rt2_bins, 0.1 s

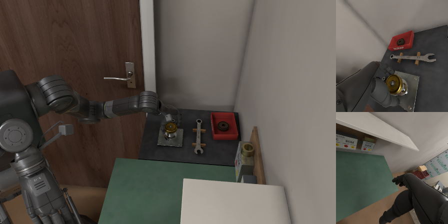R 427 82 378, 0 0 -100, 100 0 0, 96, tips 15 -12 123, 21 106 124, 4 106 125, -13 107 122, -28 104 102. L 94 642 74, 1 0 -100, 11 -99 0, 64, tips 15 -7 125, 24 -86 125, 7 -86 125, -10 -40 59, -22 -40 53. Base. Camera 884 71 1059, -60 42 -68, 57 82 0

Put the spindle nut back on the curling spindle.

0 128 128 128 128 128 128 0 128 128 128 128 128 128 128 128 128 128 128 128 128 128 128 128 128 128 128 128 128 78 128 128 128 128 128 128 128 128 128 128 128 128 128 128 128 128 128 128
